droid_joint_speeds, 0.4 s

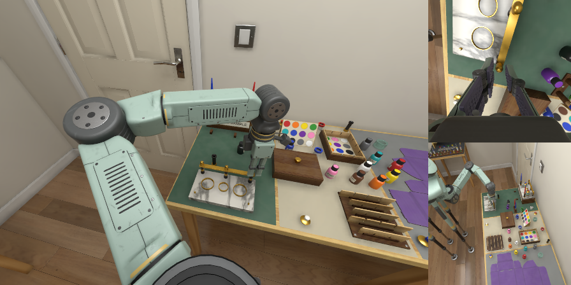R joints -36 107 81 121 71 88 9, 582 -182 95, 0 0 -100, 100 -9 0, 20. Torso joints 571. Base. Camera 238 -9 547, 73 -8 -68, -11 -99 0

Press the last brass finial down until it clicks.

[0.00, 0.02, -0.04, -0.02, -0.04, 0.03, 0.01, 0.83, 0.000, 0.000, 0.000, 0.000]
